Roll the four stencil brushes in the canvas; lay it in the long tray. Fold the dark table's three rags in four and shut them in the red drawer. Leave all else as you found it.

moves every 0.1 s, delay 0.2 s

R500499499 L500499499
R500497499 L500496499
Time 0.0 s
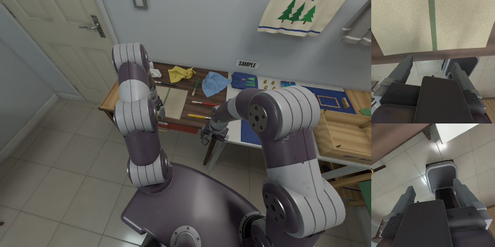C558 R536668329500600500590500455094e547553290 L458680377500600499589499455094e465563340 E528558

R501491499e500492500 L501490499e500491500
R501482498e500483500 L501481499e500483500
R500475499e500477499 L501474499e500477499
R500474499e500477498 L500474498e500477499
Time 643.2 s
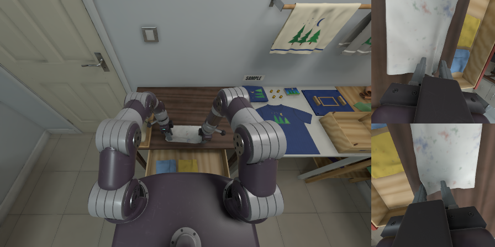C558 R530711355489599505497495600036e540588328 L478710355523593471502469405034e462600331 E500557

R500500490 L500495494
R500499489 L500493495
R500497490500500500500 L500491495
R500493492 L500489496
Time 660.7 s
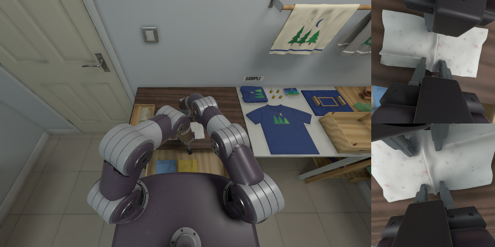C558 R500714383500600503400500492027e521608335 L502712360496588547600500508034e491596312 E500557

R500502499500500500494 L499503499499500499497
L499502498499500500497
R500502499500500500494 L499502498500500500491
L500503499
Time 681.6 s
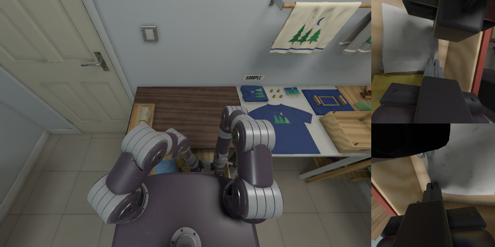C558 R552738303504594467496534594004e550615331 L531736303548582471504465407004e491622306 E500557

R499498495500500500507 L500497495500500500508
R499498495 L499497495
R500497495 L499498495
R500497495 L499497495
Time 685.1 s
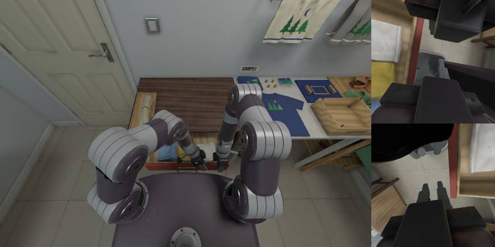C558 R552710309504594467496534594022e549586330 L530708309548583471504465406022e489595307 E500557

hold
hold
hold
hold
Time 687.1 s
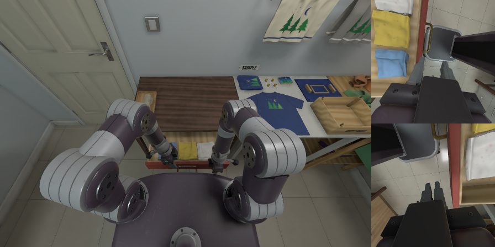C558 R545716307502599485497515599010e544590315 L489699310529594484501483401041e467576302 E500557

R488511502508501502500 L452493503502500508500
R488510502508500502500 L452493503502501508504
R488510502507500502500 L453494503502501508500
R489510503507500502497 L453494503501500508503
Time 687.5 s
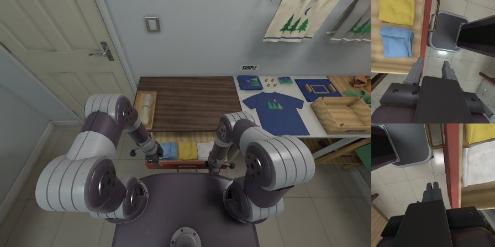C558 R541720308500600496498504600004e541594306 L470695311521597487501487401048e456571302 E500557

R489510503507500503500 L455494503501500507500
R490509502507500503500 L459494502501500507500
R492507501506500502500 L468496501501500506500
R495504500504500501500 L478497501501500504500
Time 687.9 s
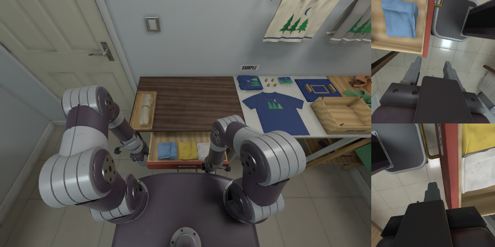C558 R536726309497600507498493600000e537598306 L448692312511599490502490401055e446567304 E500557

R498502499 L488498500
Re494502513 Le495496514
hold
R500500500
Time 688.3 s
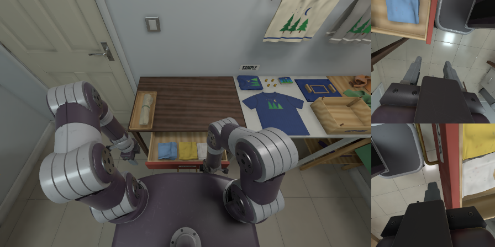C558 R533728310495599513498487599000e535601306 L439691313507599491502491400055e440565304 E500557

hold
hold
hold
L501499500
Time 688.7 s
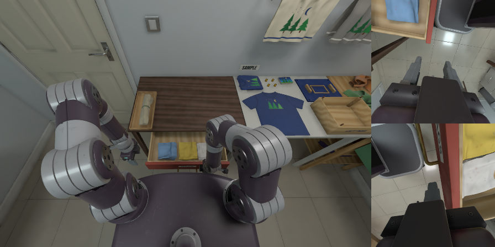C558 R533728309495599513498487599000e533602309 L438691313506599491502491400055e440565306 E500557

L502499500
hold
Le500498506
hold
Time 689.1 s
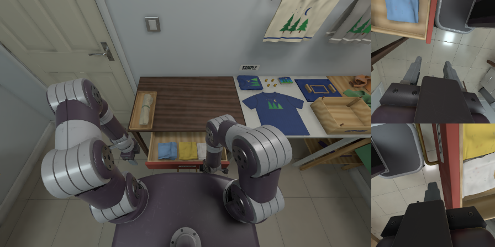C558 R533728310495599513498487599000e533602309 L438691313506599491502491400055e440565306 E500557

hold
R500499501
R501499503501500500500
R501500505
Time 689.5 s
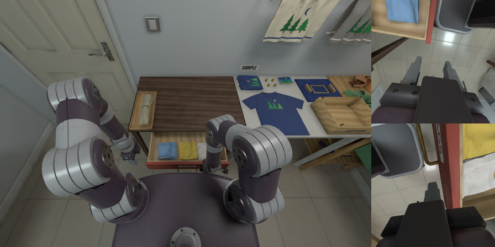C558 R533728309495599513498487599000e533602309 L438691313506599491502491400055e440565307 E500557

R500500507502500500500
R500500508502500501500
R500500509502500501500
R501500509502500500500
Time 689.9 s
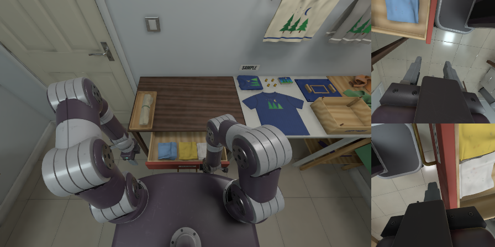C558 R533728312495599514498486599000e534602310 L438691313506599491502491400055e440565307 E500557

R501500510503500500500
R501500511503500501500
R500500514504500501500
R500501518505500501500
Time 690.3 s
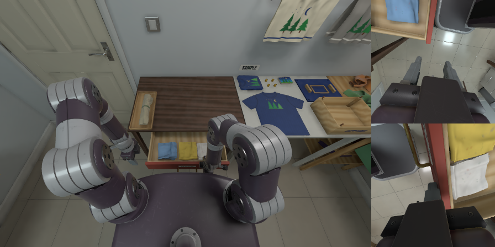C558 R533728316494598517498483599000e535602310 L438691313506599491502491400055e440565307 E500557

R500501520506501501500
R501501521507501501500
R501501521507500501500
R501501520506500501500
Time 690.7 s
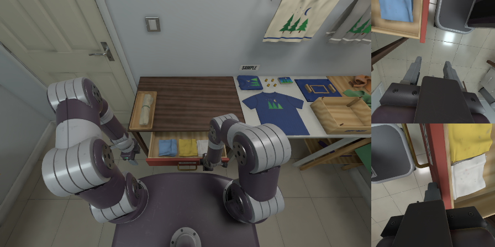C558 R533729322492597523498477597000e536603312 L438691313506599491502491400055e440565307 E500557

R500500521506500501500
R500500520507500501500
R501501520507500501500
R501501520507500501500
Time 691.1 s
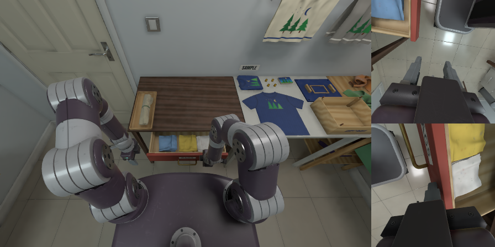C558 R532729331491595531499469595000e538605313 L438691313506599491502491400055e440565307 E500557

R501501520507501501500
R501501520508501501500
R501501520508500501500
R501501519507500501500e499509515
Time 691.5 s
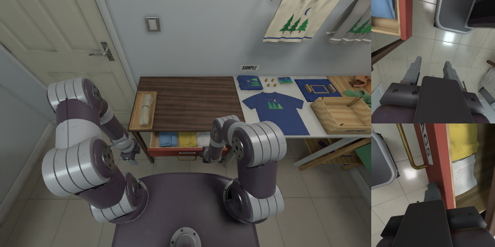C558 R532730339489591540500459591000e539608314 L439691313506599491502491400055e440565307 E500557

R500502520507500501500
R500502520507500501500
R501502520507500500500
R501502519507500500500
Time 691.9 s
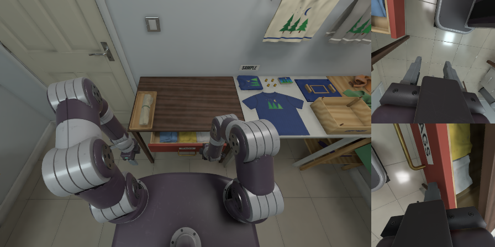C558 R532731347488586550501450587000e540612318 L438691313506599491502491400055e440565307 E500557

R501501518507501501500
R501501517507501501500
R501501517506500501500
R500501515505500500500
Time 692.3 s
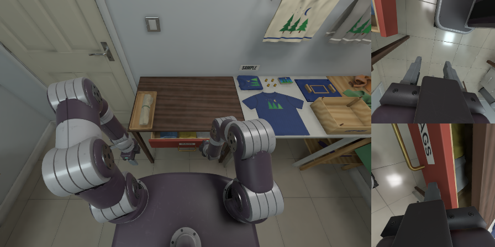C558 R532732355487580558502441581000e540616319 L439691313506599491502491400055e440565307 E500557

R500501514505500500500
R500501513505500500500
R501501513505500501500
R501501512504500501500
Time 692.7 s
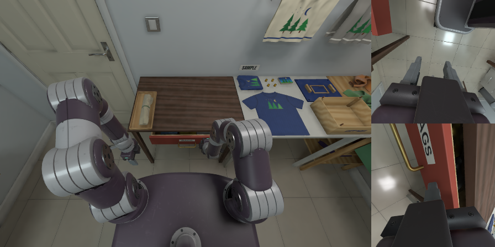C558 R532732362487575565502435576000e541620319 L438691313506599491502491400055e439565307 E500557

R501501511504500500500
R500501509503500500500
R500500507
hold
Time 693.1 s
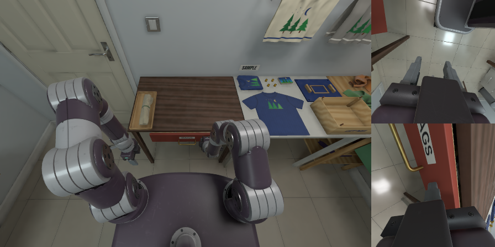C558 R532733367486571569503430572000e542623319 L438691313506599491502491400055e440565307 E500557

hold
R501500500501500500500
hold
hold
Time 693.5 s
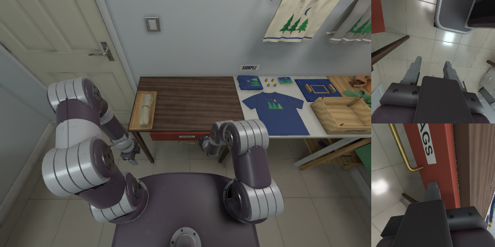C558 R532733369486570570503430571000e542624320 L438691313506599491502491400055e440565307 E500557

hold
R501500502
R501500504
R501500505
R501500504501501500500
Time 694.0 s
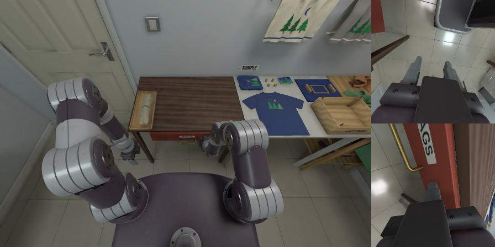C558 R532733369486569571503429570000e542624320 L439691313506599491502491400055e440565307 E500557

R501500504
R501500505501500500500
R501500505
R501500504
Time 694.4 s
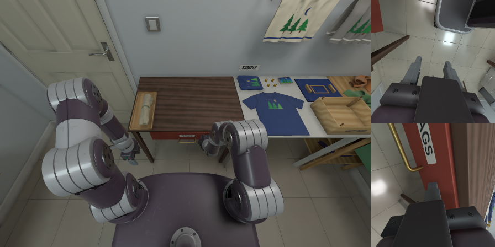C558 R532733370487569571503428570000e542625320 L439691313506599491502491400055e440565307 E500557

R501500504
R501500505501500500500
R501500505
R501500505
